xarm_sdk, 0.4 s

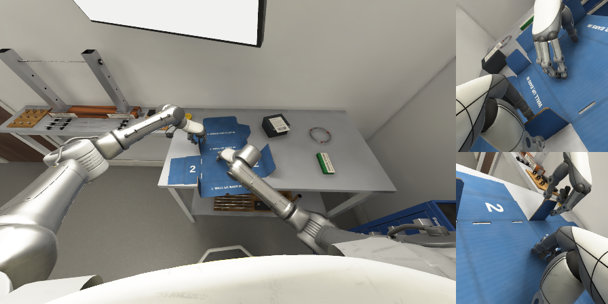R 552 -47 796, 3 1 -100, 82 57 3, 104, tips 9 -10 132, 25 113 135, 6 113 135, -11 113 131. L 692 83 839, 9 0 -100, 0 100 0, 11, tips 15 -30 134, 17 -68 135, 7 -47 80, -10 -44 71. Base. Head -6 53. Camera 126 -8 1489, 60 -7 -80, -11 -99 0
right.set_servo_cartesian([551.9, -46.5, 796.2, 178.1, 0.6, 124.7])
right.set_gripper_position(850)
right.move_thumb(8.8, -10.4, 132.2)
right.move_index(24.9, 112.6, 134.7)
right.move_middle(6.4, 112.8, 135.3)
right.move_ring(-11.4, 113.2, 131.3)
left.set_servo_cartesian([692.4, 83.4, 838.8, 179.9, 4.9, 179.7])
left.set_gripper_position(94)
left.move_thumb(15.2, -30.0, 133.6)
left.move_index(16.8, -68.5, 134.8)
left.move_middle(7.2, -46.9, 80.1)
left.move_ring(-10.3, -43.5, 71.3)
base.move(0.0, 0.0, 0.0)
head.move(-6.2, 52.9)

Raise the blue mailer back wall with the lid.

right.set_servo_cartesian([549.7, -48.6, 782.3, 180.1, 0.1, 124.8])
right.set_gripper_position(755)
right.move_thumb(9.8, -6.1, 133.2)
right.move_index(25.1, 112.7, 134.6)
right.move_middle(7.0, 107.3, 136.9)
right.move_ring(-11.5, 113.2, 131.1)
left.set_servo_cartesian([693.5, 83.4, 838.0, 179.9, 4.9, 179.7])
left.set_gripper_position(42)
left.move_thumb(16.2, -33.8, 134.8)
left.move_index(17.2, -63.7, 135.5)
left.move_middle(6.7, -47.0, 80.4)
left.move_ring(-10.6, -42.9, 71.0)
base.move(0.0, -0.1, 0.0)
